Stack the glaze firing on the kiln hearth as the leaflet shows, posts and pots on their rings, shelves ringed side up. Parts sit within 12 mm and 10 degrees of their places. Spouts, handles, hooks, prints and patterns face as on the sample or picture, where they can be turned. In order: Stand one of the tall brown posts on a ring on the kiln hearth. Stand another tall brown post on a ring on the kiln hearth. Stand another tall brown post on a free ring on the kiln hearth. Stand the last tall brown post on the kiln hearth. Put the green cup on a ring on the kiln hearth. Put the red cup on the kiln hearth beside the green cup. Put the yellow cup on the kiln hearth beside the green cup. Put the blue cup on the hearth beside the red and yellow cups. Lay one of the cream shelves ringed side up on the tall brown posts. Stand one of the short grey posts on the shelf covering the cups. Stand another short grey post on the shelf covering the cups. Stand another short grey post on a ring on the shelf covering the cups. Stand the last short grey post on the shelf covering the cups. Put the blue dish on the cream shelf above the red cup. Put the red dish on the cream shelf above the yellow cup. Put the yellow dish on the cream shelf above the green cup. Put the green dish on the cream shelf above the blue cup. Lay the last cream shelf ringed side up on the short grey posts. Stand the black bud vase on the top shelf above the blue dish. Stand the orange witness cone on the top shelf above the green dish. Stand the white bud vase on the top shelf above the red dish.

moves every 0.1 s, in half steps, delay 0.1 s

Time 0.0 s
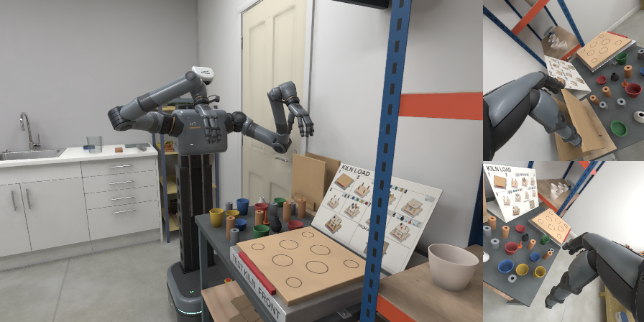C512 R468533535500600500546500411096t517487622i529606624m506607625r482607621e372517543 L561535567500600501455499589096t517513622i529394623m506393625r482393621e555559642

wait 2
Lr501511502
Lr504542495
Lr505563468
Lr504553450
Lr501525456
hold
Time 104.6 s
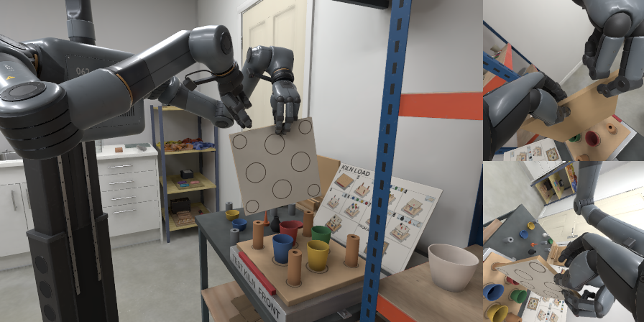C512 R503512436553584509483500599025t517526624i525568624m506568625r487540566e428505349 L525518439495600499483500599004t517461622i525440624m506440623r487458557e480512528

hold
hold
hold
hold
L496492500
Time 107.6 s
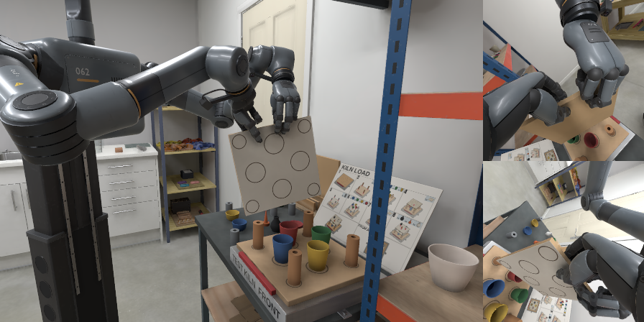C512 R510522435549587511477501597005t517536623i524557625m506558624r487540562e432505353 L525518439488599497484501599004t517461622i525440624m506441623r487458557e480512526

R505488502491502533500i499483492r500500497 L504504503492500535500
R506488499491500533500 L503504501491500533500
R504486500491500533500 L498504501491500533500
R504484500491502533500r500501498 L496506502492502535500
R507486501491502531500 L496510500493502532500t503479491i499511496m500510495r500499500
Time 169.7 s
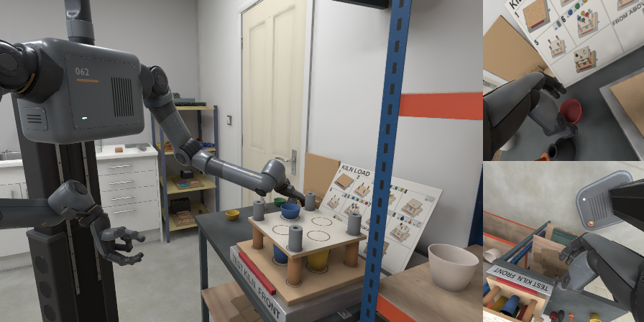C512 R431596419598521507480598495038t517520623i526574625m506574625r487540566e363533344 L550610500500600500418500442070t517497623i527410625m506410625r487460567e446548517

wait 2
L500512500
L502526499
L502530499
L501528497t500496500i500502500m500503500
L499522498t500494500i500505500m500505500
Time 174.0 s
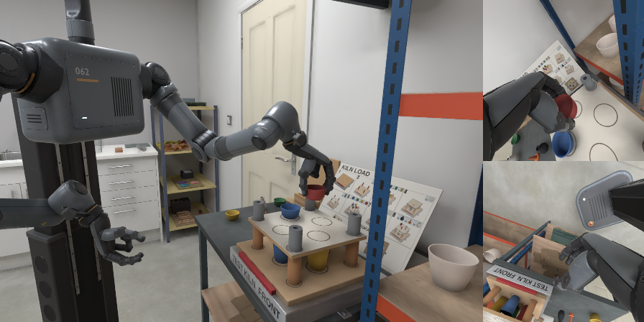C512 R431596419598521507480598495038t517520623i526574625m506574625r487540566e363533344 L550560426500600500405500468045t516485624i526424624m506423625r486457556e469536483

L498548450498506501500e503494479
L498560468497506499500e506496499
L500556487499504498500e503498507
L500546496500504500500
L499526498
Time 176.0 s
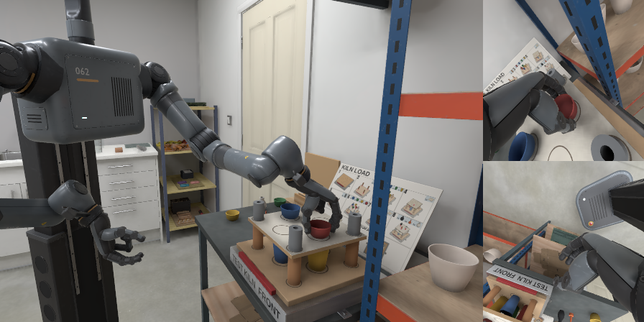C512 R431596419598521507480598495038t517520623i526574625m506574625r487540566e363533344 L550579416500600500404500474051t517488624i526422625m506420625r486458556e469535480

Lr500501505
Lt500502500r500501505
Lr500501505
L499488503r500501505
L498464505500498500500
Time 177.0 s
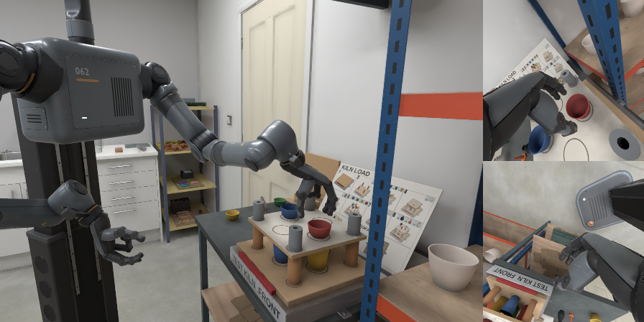C512 R431596419598521507480598495038t517520623i526574625m506574625r487540566e363533344 L545569425500600500406500466066t517495624i527412625m506412625r487460566e466540488

L451500597501482502500e460532570
L447504598501482502500
L446506599501480502500
L445510597503480501500
L446512597503480501500
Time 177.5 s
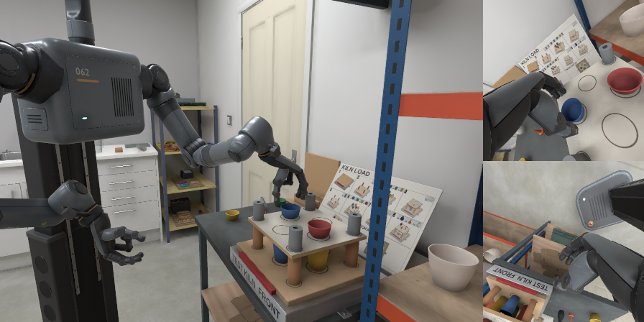C512 R431596419598521507480598495038t517520623i526574625m506574625r487540566e363533343 L531569451500600499414500450070t517497624i527410625m506410625r487460566e452548507

L446512597501480502500e437510563
L445514597501482502500e434506565
L444518596500482500500e427502560
L443520594502480499500e424498554
L442520592503480501500e422492551
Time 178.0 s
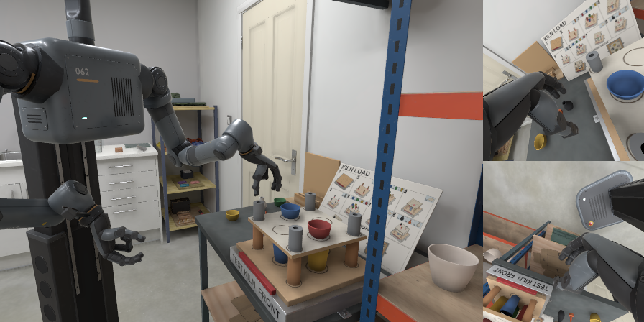C512 R431596419598521507480598495038t517520623i526574625m506574625r487540566e363533344 L516573478501600499424500435070t517497624i527410625m506410625r487460566e432549524

L442524592501480502500e419488548
L444528591501480502500e417482544
L444530591501482502500e415478541
L445536589500482500500e414472534
L446542586502484499500e416468529
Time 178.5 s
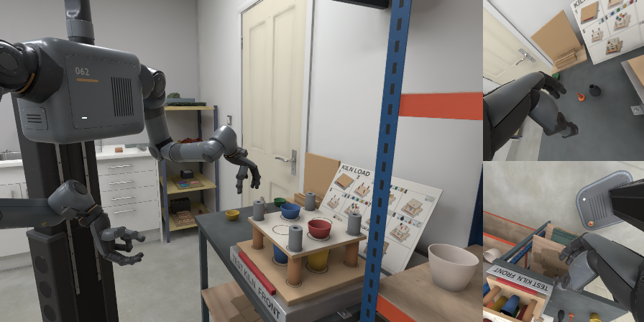C512 R431597419598521507480598495038t517520623i526574625m506574625r487540566e363533344 L501580504500600499437499422070t517497624i527410625m506410625r487460566e409544536

L448552582502488499500e424464526
L454564575e433464523
L466574563e452470516
L479580548e475482508
L491574531
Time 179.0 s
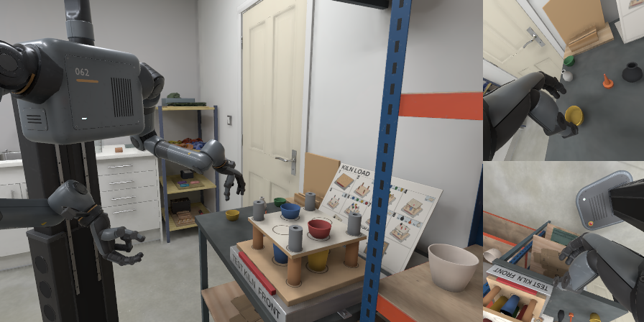C512 R430596419598521507480598495038t517520623i526574625m506574625r487540566e363533343 L489597524500600500443500418070t517497624i527410625m506410625r487460566e393535542

L497562517
L499542507
L498518501
hold
hold
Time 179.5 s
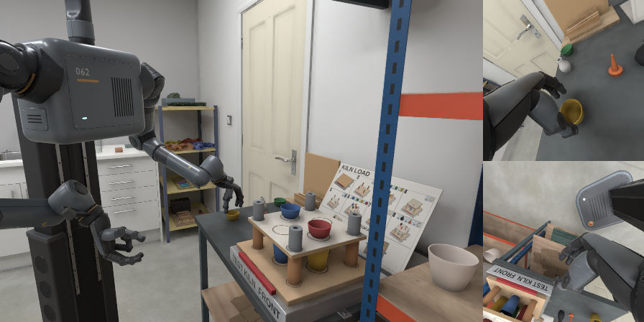C512 R431596419598521507480598495038t517520623i526574625m506574625r487540566e363533344 L488609528500600500443500418070t517497624i527410625m506410625r487460566e393536541

hold
L502500499
hold
L500508500
L502520499
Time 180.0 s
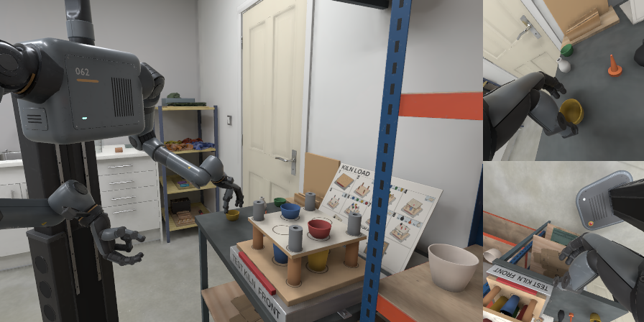C512 R431596419598521507480598495038t517520623i526574625m506574625r487540566e363533344 L488610528500600500443500418070t517497624i527410625m506410625r487460566e393536540

L504528498
L503530501
L501524502t500495500i500505500m500505500e509504500
L500516500e507502501
L500508500t500495500i500505500m500505500e504502500
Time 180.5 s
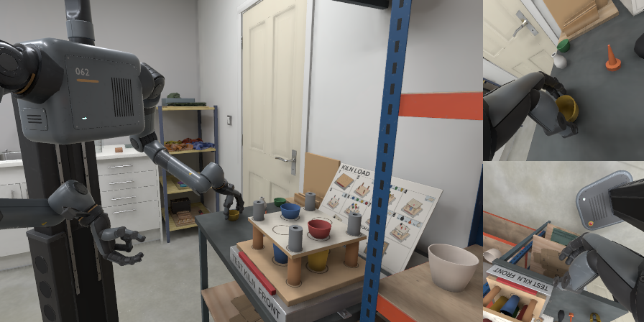C512 R431596419598521507480598495038t517520623i526574625m506574625r487540566e363533344 L489617528500600500443500418063t517493624i527414625m506413625r487460566e395538539

Lt500496500i500505500m500505500
Lt500496500i500505500m500505500
L500500500t500496500i500505500m500505500
Lt500496500i500505500m500505500
Lt500496500i500505500m500506500
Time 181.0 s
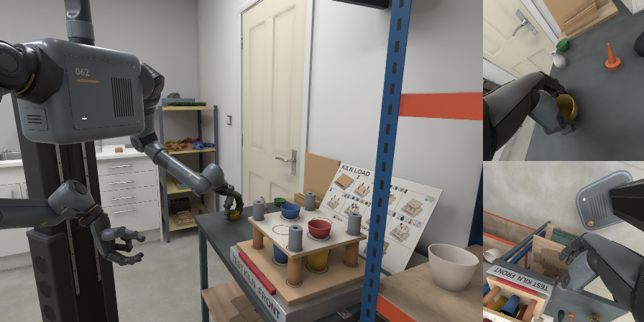C512 R431596419598521507480598495038t517520623i526574625m506574625r487540566e363533343 L489617528500600500443500418051t517488624i526421625m506420625r487460566e396538539

Lt500496500i500505500m500506500
Lt500501500i500505500m500500499
Lt500497500i500501500m500502499
Lt500492500i500501500m500503499r500500498
Lt500487499i500503499m500505499r500500497
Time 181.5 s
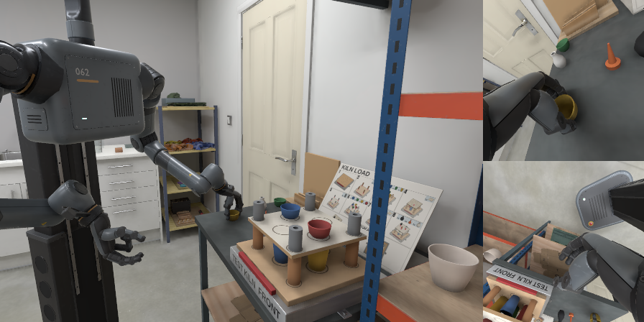C512 R431596419598521507480598495038t517520623i526574625m506574625r487540566e363533343 L489617528500600500443500418048t517488624i526424625m506423625r487460566e396538539

Lm500506499
Li500506499m500507498r500500497
L499490498t501490499m500507499r500500497
L501470497t501491499i500505500
L505448491m500506499r500500497
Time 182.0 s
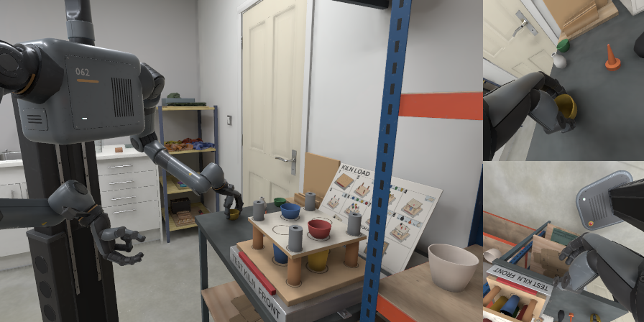C512 R431596419598521507480598495038t517520623i526574625m506574625r487540566e363533343 L489614527500600500443500418046t517486624i526424625m506423625r487460561e395538540

L507430483
L515420471501502502500t501491499i500504499r500499497e510496506
L524418453501506502500e527506505
L535424439500508500500r500499498e539518494
L541434429500508500500r500499499e554528483
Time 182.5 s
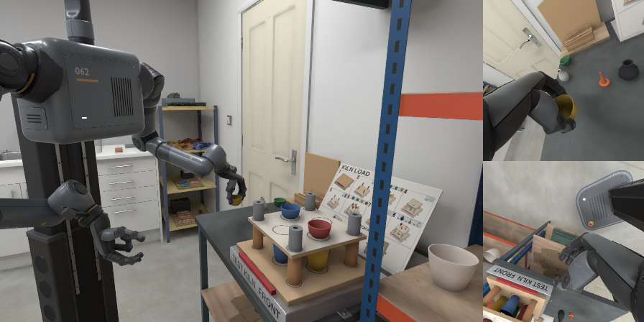C512 R430596419598521507480598495038t517520623i526574625m506574625r487540566e363533344 L494593517500600500440500420046t517486624i526425624m506423625r487459558e399539540

L545442423500508500500m500505499r500499499e567532477
L548450419498510501500
L550454419498510501500
L552458418500508500500
L553460417500508500500
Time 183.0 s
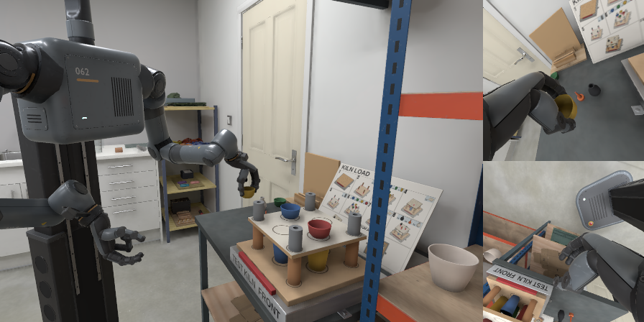C512 R430596419598521507480598495038t517520623i526574625m506574625r487540566e363533344 L507579495500600500433500425046t517486624i526425624m506423625r487458557e420548530

L554460419500508500500
L557462420500508500500e589508449
L560462421498508501500e588500447
L560464422498508501500e581494443
L562466421500510500500
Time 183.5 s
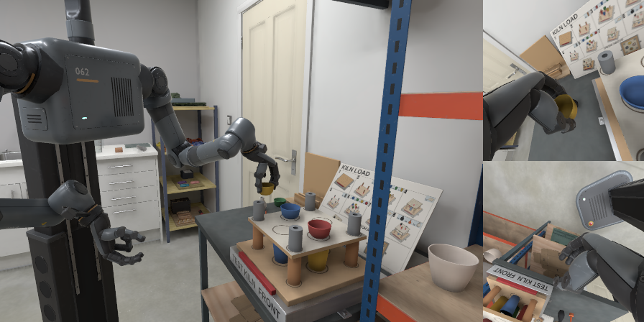C512 R431596419598521507480598495038t517520623i526574625m506574625r487540566e363533344 L523569472499600500428500431046t517486624i526425624m506423625r487458557e443549514

L563466423499510498500
L567468426499508498500
L568476425500508500500
L573484425499508498500
L572498432497508499500
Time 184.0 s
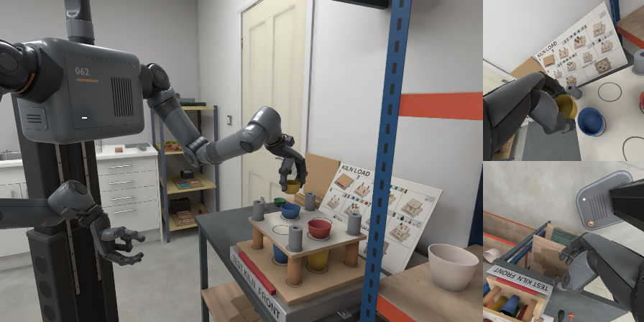C512 R431596419598521507480598495038t517520623i526574625m506574625r487540566e363533344 L542562451500600501423500437046t517486624i526425624m506423625r487458557e463542496

L567516441497508499500t502492499r500499499e545466456
L557534453499508498500
L546548467499506498500
L532552478499504498500
L519548489
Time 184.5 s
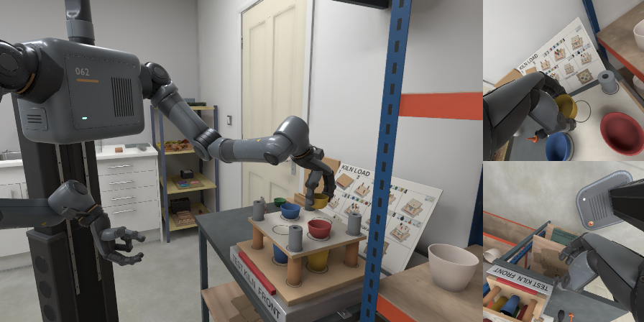C512 R431596419598521507480598495038t517520623i526574625m506574625r487540566e363533344 L556571438499600501419500442046t518487623i526425624m506423625r486457556e471535485

L509534496497502499500
L503516501
hold
hold
hold
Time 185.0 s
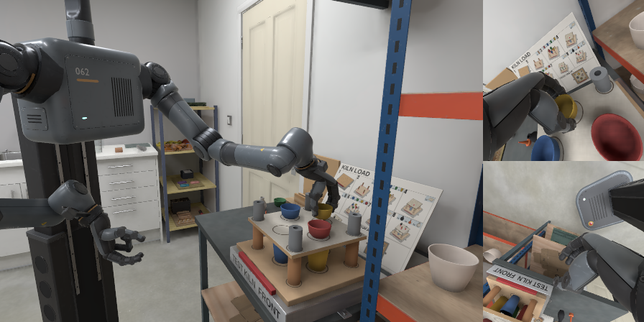C512 R431596419598521507480598495038t517520623i526574625m506574625r487540566e363533344 L557575438500600500418500442046t518487623i526425624m506423625r486457556e470535485

hold
L503508501t500491500i500503500
L503514501
L501514502
L500512500t500494499m500504499
L500508500t500498500i500501500m500501500
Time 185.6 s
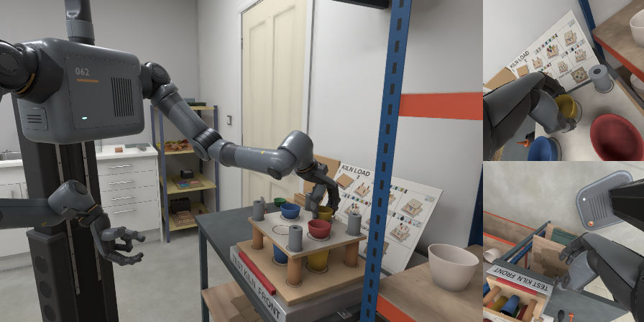C512 R431596419598521507480598495038t517520623i526574625m506574625r487540566e363533344 L558578438500600500418500442046t518487624i526424625m506423625r486457556e470536485

L500504500t500501500i500499500m500499500
Lt500501500i500498500
Lt500501500i500498500m500498500
Lt500502500i500497500m500497500
Lt500505500i501493500m500493500r500501502
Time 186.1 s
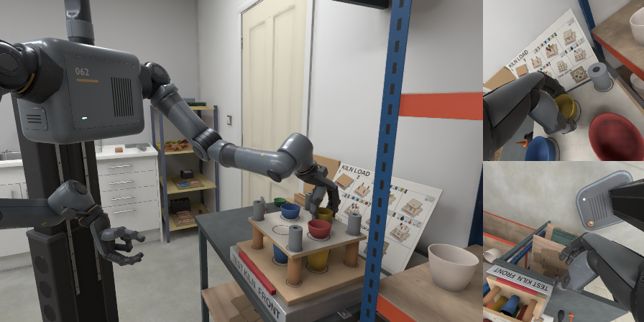C512 R431596419598521507480598495038t517520623i526574625m506574625r487540566e363533344 L558579438500600500418500442050t517489624i526422625m506421625r486457556e470536485

Lt500506500i501491500m500492500r500501505
Lt500504500r500501506
Lr500501505
L496484500r500501505
L489460501r500501504
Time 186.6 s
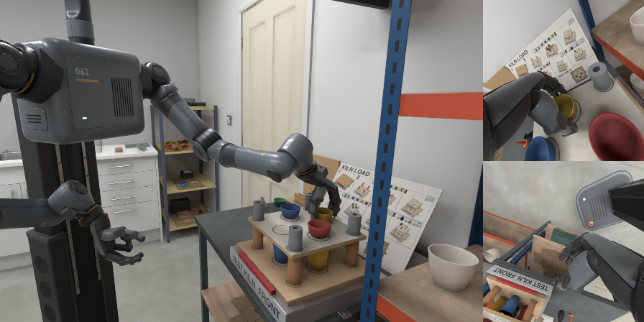C512 R431596419598521507480598495038t517520623i526574625m506574625r487540566e363533344 L558579438500600500418500442064t517494624i527413625m506413625r487459562e470536485

L482444509502498499500t500503500i500497500m500497500r500501503
L474442519502496499500r500501502
L471452536500492500500
L475468554501488502500e490512538
L483484575501486502500
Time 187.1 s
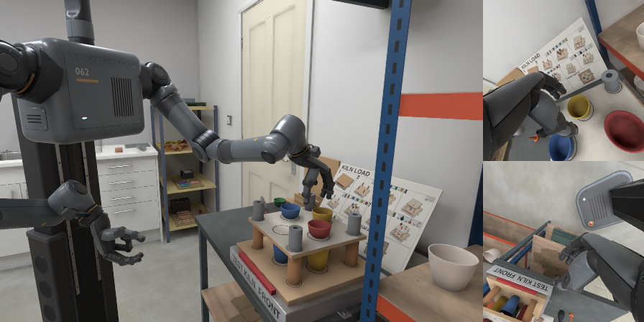C512 R430596419598521507480598495038t517520623i526574625m506574625r487540566e363533344 L552565444501600500421500439069t517497624i527411625m506410625r487460566e468538491

L491498593500484500500
L496508604500482500500
L500512606501480502500
L502516606501480502500
L501520604500480500500e480504552
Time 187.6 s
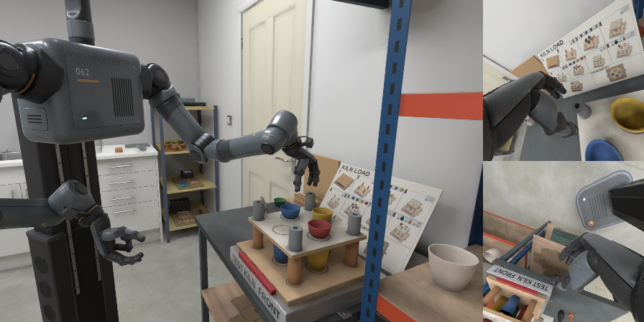C512 R431596419598521507480598495038t517520623i526574625m506574625r487540566e363533343 L550566471500600500433500426070t517497624i527410625m506410625r487460566e462542505

L499520605500480500500
L498520607502480499500
L495522606502482499500
L492522604500482500500
L490522604500480500500
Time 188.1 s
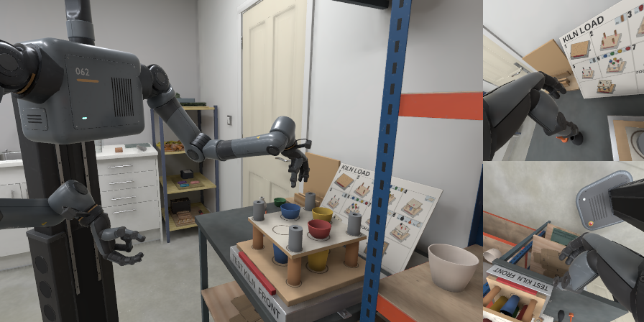C512 R431596419598521507480598495038t517520623i526574625m506574625r487540566e363533343 L550572500500600500447500415070t517497624i527410625m506410625r487460567e456543517

L489524603500480500500e478496537
L487524604502480499500e479494539
L486526604502480499500
L485528603500482500500
L484530601500482500500
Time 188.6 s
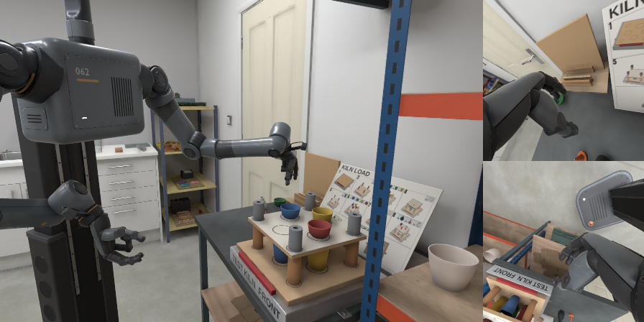C512 R431596419598521507480598495038t517520623i526574625m506574625r487540566e363533344 L547579529500600500464500407070t517497624i527410625m506410625r487460567e450542527

L483534599502480499500
L485540598502480499500
L489552592500480500500
L491562584500482500500
L496568571500482500500e517490503
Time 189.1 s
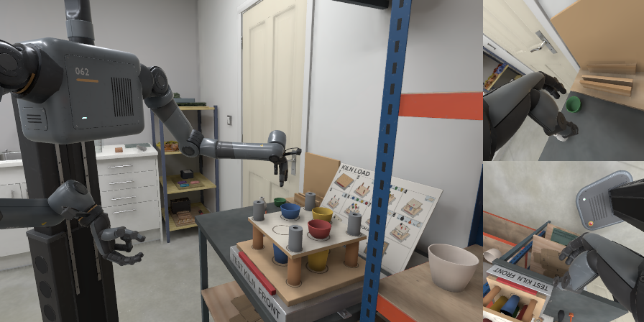C512 R430596419598521507480598495038t517520623i526574625m506574625r487540566e363533344 L543591556500600499482499402070t517497624i527410625m506410625r487460567e448541530

L499570554502484499500
L503566534502490499500
L503558516
L503536507
L501514502
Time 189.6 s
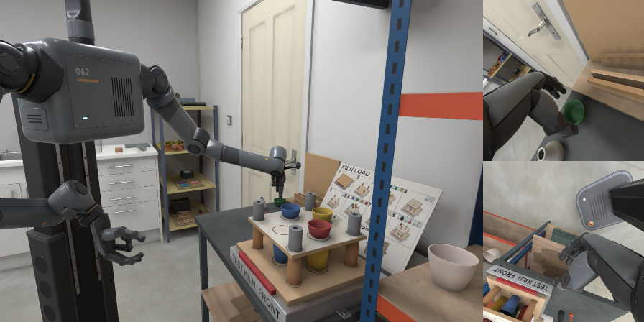C512 R431596419598521507480598495038t517520623i526574625m506574625r487540566e363533344 L544609567500600500492500400070t517497624i527410625m506410625r487460567e455539528

hold
hold
hold
L502514499
L504526498
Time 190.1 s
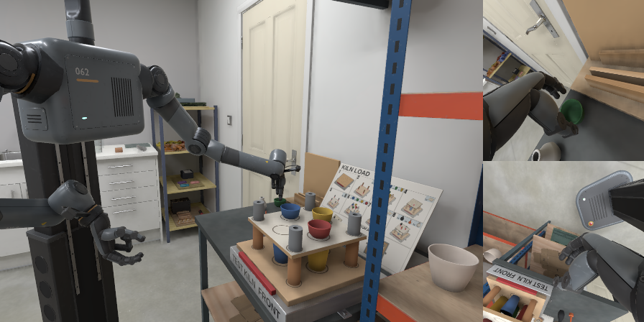C512 R430596419598521507480598495038t517520623i526574625m506574625r487540566e363533344 L544609568500600500491500400070t517497624i527410625m506410625r487460567e455539527

L501530497
L501528497t500498500i500503500m500503500
L500520500t500495500i500505500m500505500
L500510500
L500506500t499496500i500505500m500505500
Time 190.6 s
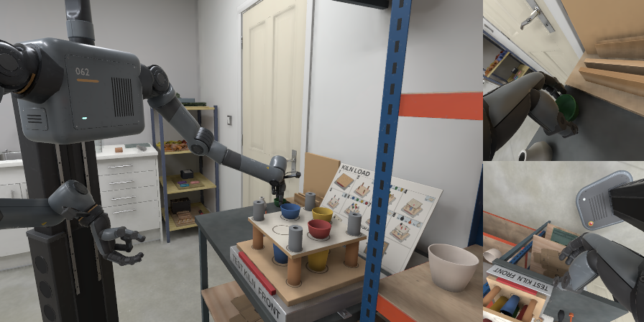C512 R431596419598521507480598495038t517520623i526574625m506574625r487540566e363533344 L544617567500600500491500400064t517494624i527414625m506414625r487460567e458538524

L500502500500498500500t499496500i500505500m500505500
Lt500496500i500505500m500505500
Lt500496500i500505500m500505500
Lt500496500i500505500m500506500
Lt500496500i500505500m500506500
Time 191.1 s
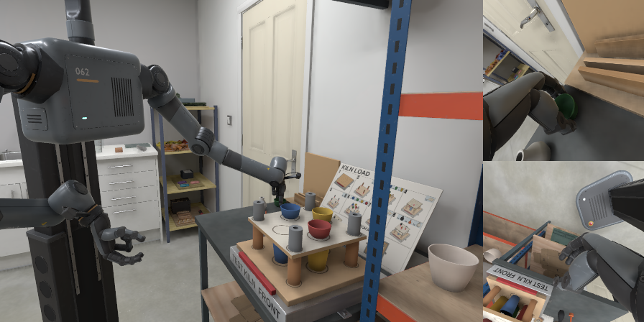C512 R431596419598521507480598495038t517520623i526574625m506574625r487540566e363533344 L544617567500600500492500400051t517488624i526421625m506421625r487460567e459538524

Lt500501500i500505500m500501500
Lt500499500i500501500m500501499
Lt500494500i500501500m500503499r500500499
Lt501489499i500502499m500505498r500500497
Lt501488499i500504499m500506499
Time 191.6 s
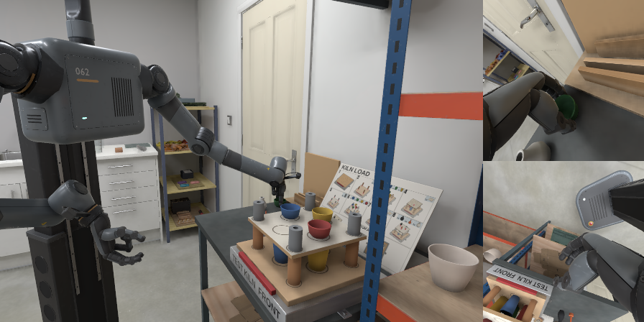C512 R431596419598521507480598495038t517520623i526574625m506574625r487540566e363533344 L544617567500600500492500400047t517487624i526424625m506423625r487460565e459538524

Lr500500497
L500496500i500506500m500507499r500500497
L500478500i500505500r500500497
L500456500500502500500t500491499m500506499r500500497
L498432496500506500500r500500497
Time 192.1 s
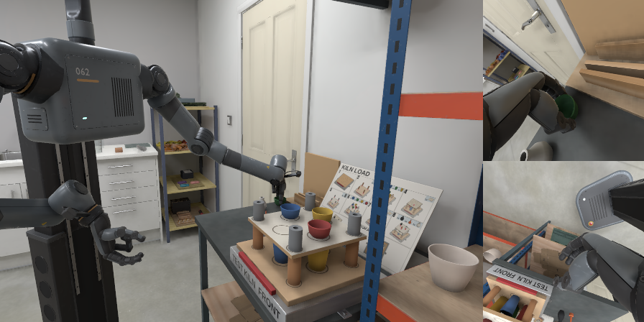C512 R431596419598521507480598495038t517520623i526574625m506574625r487540566e363533344 L544612567500600500492500400046t517487624i526424625m506424625r487460561e456539526

L498414487500510500500t500491499
L499402474500516500500i500504499r500499498e463500533
L496400460500520500500t500492499e465498530
L497410442501520502500r500499499e473502517
L497422424501520502500m500505499r500499499e483506506
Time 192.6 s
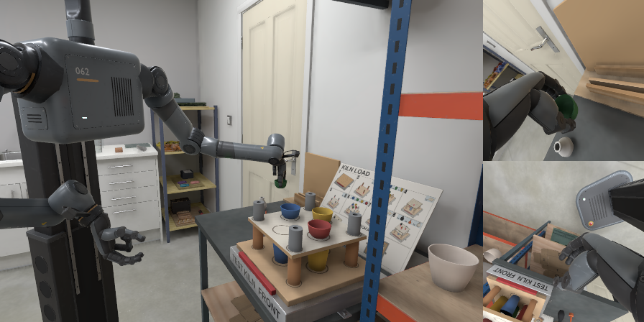C512 R430596419598521507480598495038t517520623i526574625m506574625r487540566e363533344 L543587558501600501477501403046t517487623i526425624m506424625r487459558e446540534

L497438410498522501500e488508497
L495452401498522501500e493508490
L492464395499520503500i500503500r500499499
L493470393501520502500
L494476390500520500500
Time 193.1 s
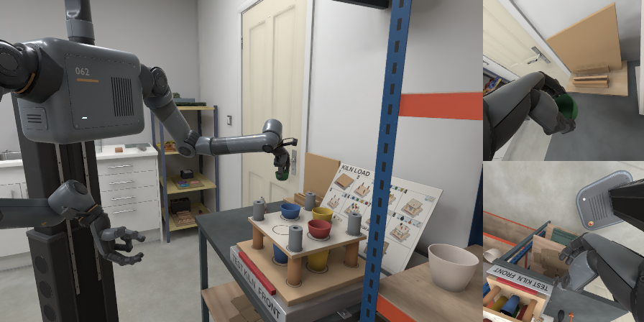C512 R431596419598521507480598495038t517520623i526574625m506574625r487540566e363533344 L541574531500600501458501409046t517487623i526424625m506424625r486458556e444542531

L491480389498520501500
L492482391498522501500e511508477
L490486392498522501500e514506478
L488486392500520500500e515506471
L488486391500520500500e517506465
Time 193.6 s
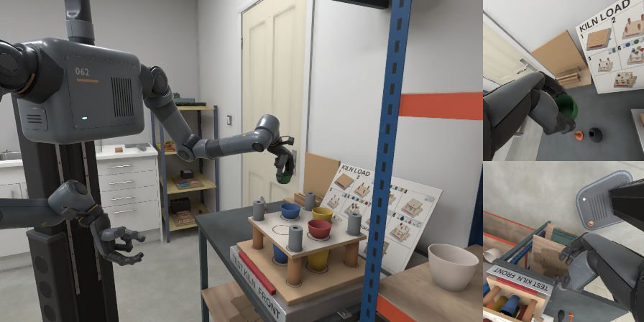C512 R431596419598521507480598495038t517520623i526574625m506574625r487540566e363533344 L538569501500600501441501419046t517487623i526424625m506424625r486457556e447545523

L489488390498520501500e519506462
L488490391498520501500e521506461
L488490391500520500500
L488492391500520500500
L486492392498522501500
